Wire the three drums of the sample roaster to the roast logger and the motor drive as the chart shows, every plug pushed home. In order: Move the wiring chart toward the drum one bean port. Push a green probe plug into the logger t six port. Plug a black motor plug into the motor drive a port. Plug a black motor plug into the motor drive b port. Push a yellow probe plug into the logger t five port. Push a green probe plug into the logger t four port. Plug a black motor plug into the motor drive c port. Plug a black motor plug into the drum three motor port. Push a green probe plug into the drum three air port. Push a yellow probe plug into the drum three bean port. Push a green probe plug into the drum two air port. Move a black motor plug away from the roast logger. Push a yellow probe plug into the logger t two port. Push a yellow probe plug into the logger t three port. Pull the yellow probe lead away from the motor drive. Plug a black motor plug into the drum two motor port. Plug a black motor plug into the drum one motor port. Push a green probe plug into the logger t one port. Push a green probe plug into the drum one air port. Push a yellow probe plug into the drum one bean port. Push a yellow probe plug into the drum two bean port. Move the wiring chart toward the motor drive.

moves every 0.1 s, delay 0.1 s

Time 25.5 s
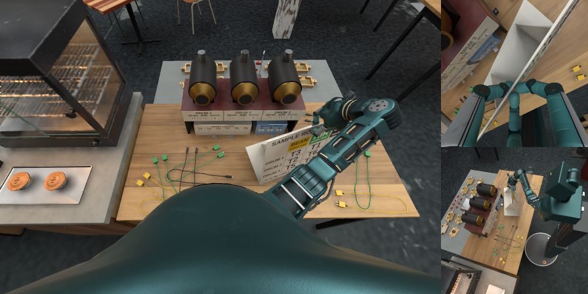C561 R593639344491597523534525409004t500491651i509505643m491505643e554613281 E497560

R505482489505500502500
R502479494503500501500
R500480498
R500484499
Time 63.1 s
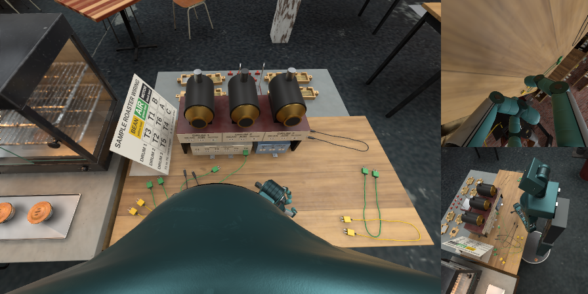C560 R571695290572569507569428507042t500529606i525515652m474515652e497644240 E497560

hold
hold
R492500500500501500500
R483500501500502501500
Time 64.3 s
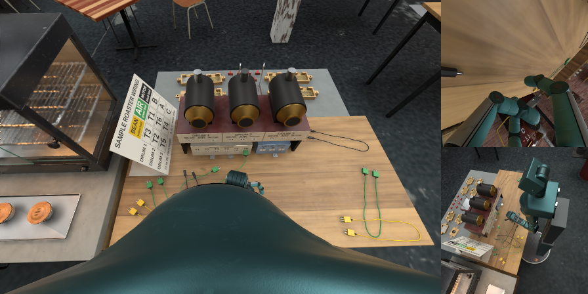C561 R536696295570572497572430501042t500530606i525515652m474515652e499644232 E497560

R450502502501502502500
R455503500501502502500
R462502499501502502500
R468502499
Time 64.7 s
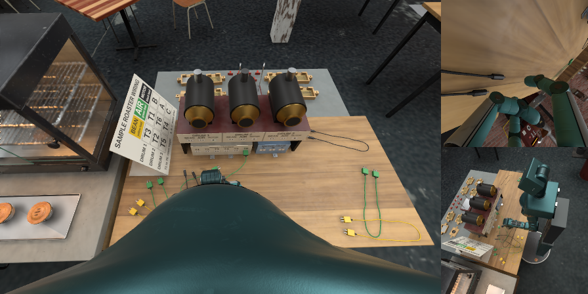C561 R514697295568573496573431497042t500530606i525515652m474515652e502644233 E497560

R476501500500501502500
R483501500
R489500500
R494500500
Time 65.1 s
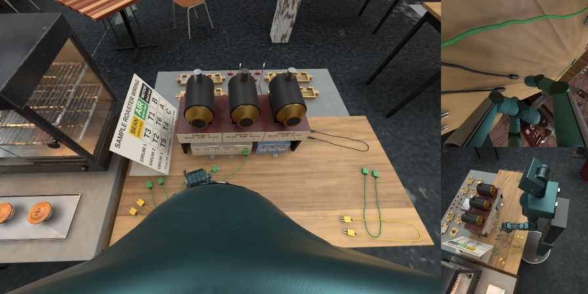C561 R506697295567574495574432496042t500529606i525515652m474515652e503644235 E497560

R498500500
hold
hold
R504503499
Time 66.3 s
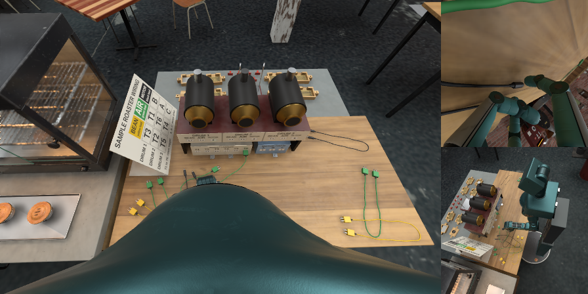C561 R515708293567574494574433495042t500530606i525515652m474515652e502644231 E497560

R500504500500500500500
hold
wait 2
R500500501
R499500502501500501500
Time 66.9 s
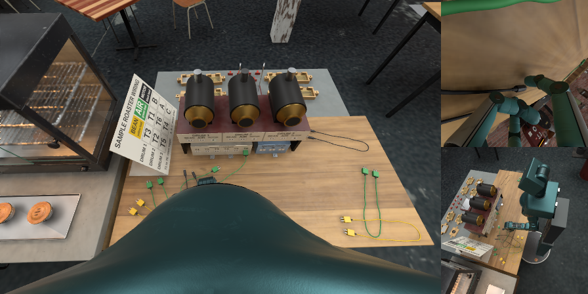C561 R515709293567574495574433495042t500530606i525515652m474515652e502644231 E497560

hold
R500499501
hold
R500500501
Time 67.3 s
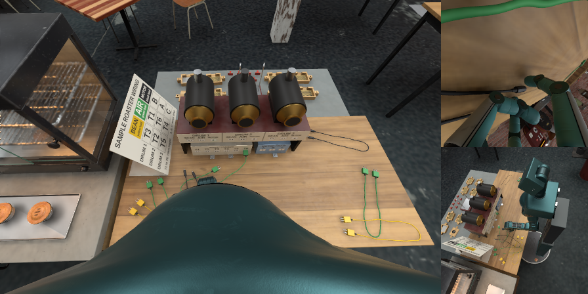C561 R515709294566575495574433495042t500530606i525515652m474515652e502644231 E497560

hold
hold
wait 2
R501500499
R502500498
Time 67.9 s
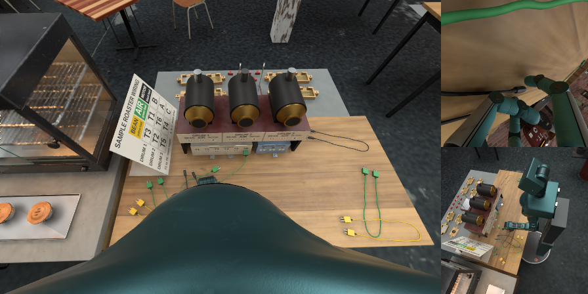C561 R515709293566575495574433495042t500529606i525515652m474515652e502644231 E497560

hold
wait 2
R500500500
hold
hold
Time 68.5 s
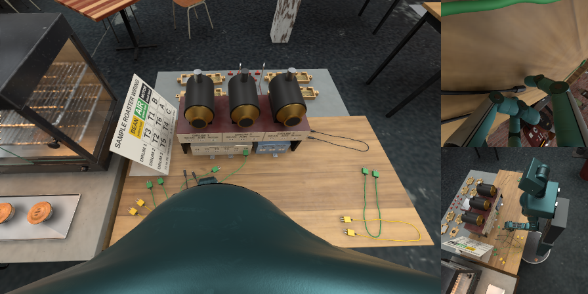C561 R515709293566575495574433495042t500529606i525515652m474515652e502644231 E497560

Ri491495500m509495500
Ri488493497m511493498
Ri484491493m516491493
Ri484491491m516491491
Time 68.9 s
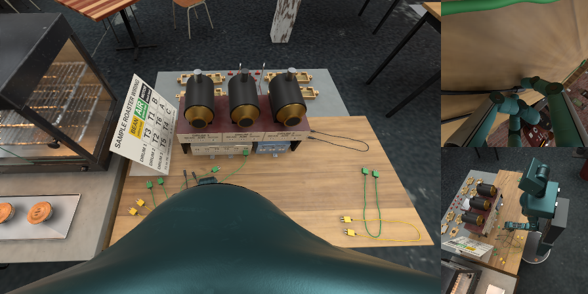C561 R515709293566575495574433495022t500530606i512507648m487507648e502644231 E497560

Ri486492492m515492492
Ri487492492m514492492
Ri486492491m514492491
Rm514492490
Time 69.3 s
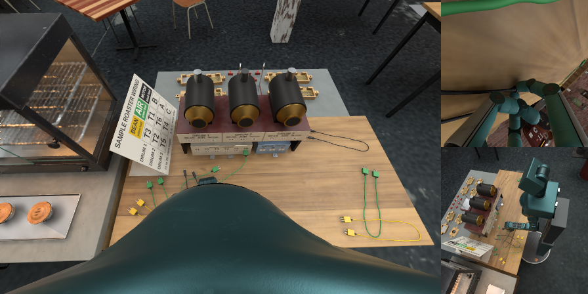C561 R515709293566575495574433495021t500530606i511506648m488507648e502644231 E497560

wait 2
R500494500
R501486501500499499500
R506479508500494499500
R511476516499487499500
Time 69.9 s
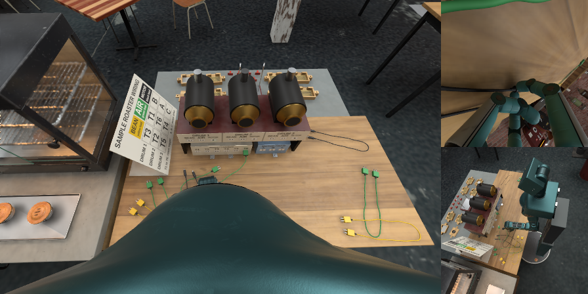C561 R516704294567574498574433497021t500530606i511506648m488507648e502644230 E497560

R517478522499479499500
R521482524499474499500
R524488524499471499500
R525493525500469499500
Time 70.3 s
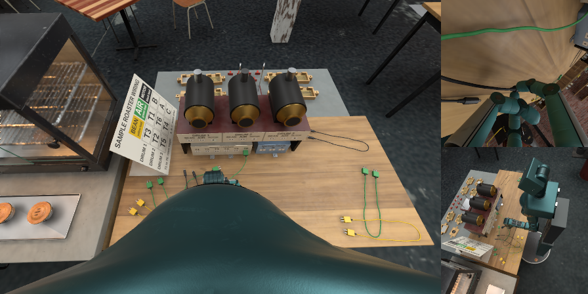C561 R523696303565574516571433520021t500530606i511506648m488507648e500644231 E497560

R526496524500469499500
R526498524500469499500
R521499519500475500500
R510499510500486500500t500500498
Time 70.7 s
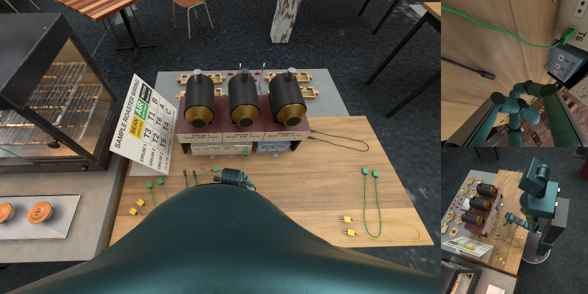C561 R534695314552574543556432548012t500529606i506503644m494504644e498644234 E497560

R502500503
hold
hold
Ri494497499m507496499
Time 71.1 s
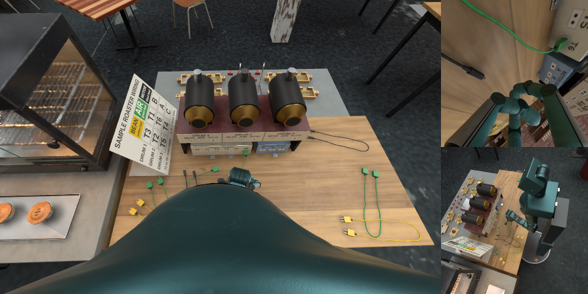C561 R535695316549574547552432552012t500529604i506503644m494504644e498644234 E497560

Rt500500501i514508508m487508508
Ri515508508m486508508
Rt500500502
hold
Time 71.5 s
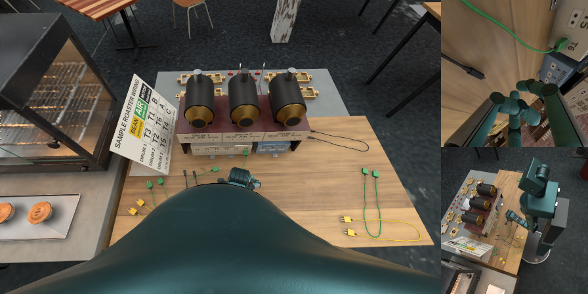C561 R535695316549574547552432552029t500530605i517510652m483510652e498644234 E497560

Ri502501500
Rt500500498
Rt500499497
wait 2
Rt500500501
hold
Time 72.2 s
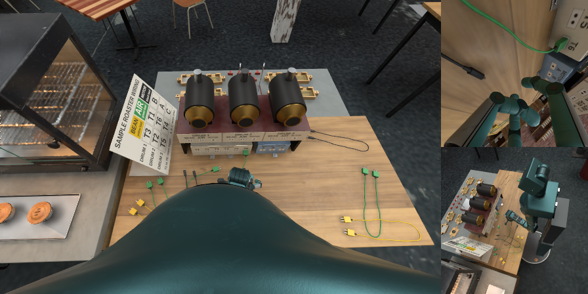C561 R535695316549574547552432552033t500529605i520512652m480511653e498644234 E497560

Rt500501502
R499497498500502500500
R496495496500505501500
R492497493500510501500t500500501
R488501489499514501500
R486504487499517501500
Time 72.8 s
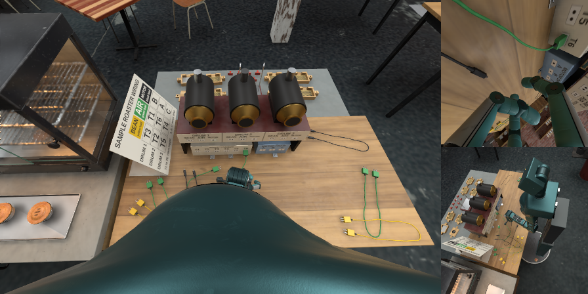C561 R532694312554574539559433545034t500530607i520512652m480511653e498644233 E497560

R486505486500518502500
R487506487500517502500
R489505489500514502500
R492503492500510501500
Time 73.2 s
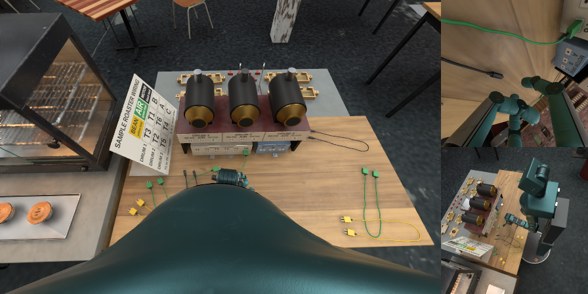C561 R527696307560576527569435531034t500529607i520512652m480511653e499644232 E497560

R494502494500508501500
R496502496500505501500
R498501498500503501500
R499501499
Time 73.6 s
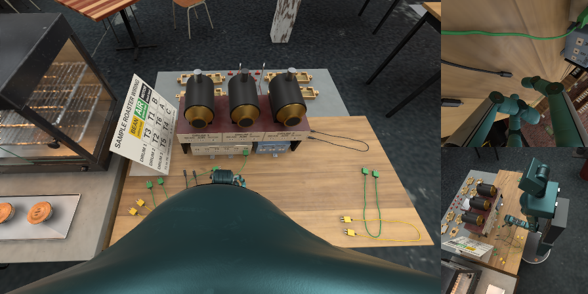C561 R525697305561576521573435524034t500529607i520512652m480511653e500644231 E497560

hold
hold
hold
R500504500500500499500
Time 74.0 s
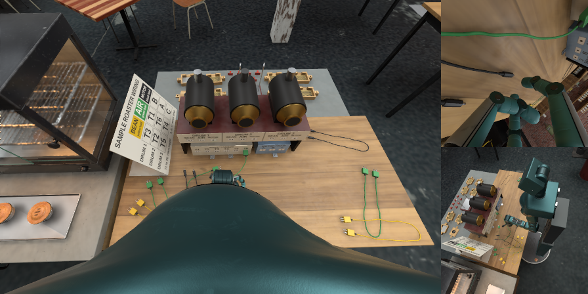C561 R525697305561577520573436523034t500529607i520512652m480511653e500644231 E497560

R499508500500501498500
R499513500
R500516500501501498500
R500517500
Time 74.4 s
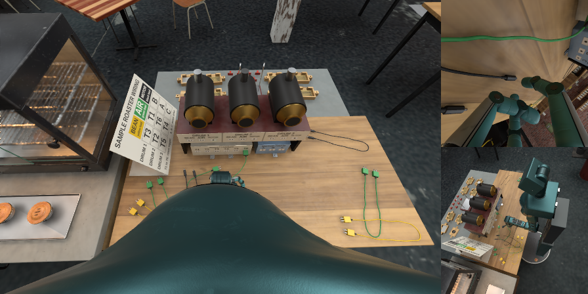C561 R525702305563575519571434522034t500529607i520512652m480511653e500644231 E497560

R499516500
R500512500
R500509500
R500506500
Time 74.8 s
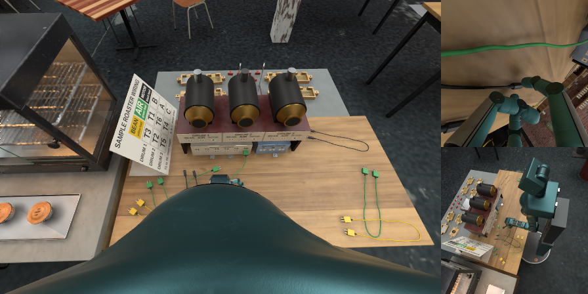C561 R525708304564574520571433522034t500529607i520512652m480511653e500644232 E497560

R500504500
hold
hold
hold
